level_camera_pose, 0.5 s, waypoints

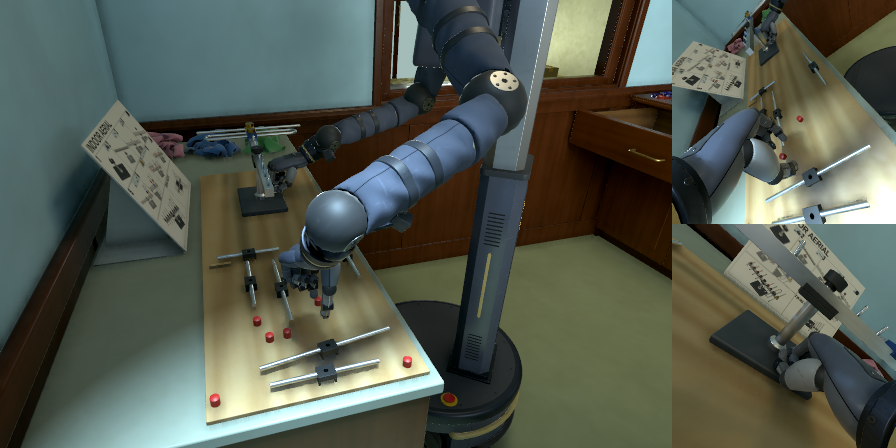R -178 508 1151, -34 93 -11, -90 -36 -25, 0, tips 34 67 99, 20 42 63, 5 40 64, -10 37 58, -22 37 54. L -30 433 569, -1 100 1, 39 1 -92, 21, tips 15 -22 125, 15 -72 125, 6 -43 74, -10 -40 66, -22 -39 60. Base. Camera 1298, 0 46 89, 100 1 0
R456627538466593489410464475000t500500500i500500500m500500500r500500500l500500500 L492608392499600501539501408021t500500500i500500500m500500500r500500500l500500500 B500500500

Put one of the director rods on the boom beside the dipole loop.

R456631539467594491410466474000t498491508i500499501l500500501 L495615383500600500540500408021
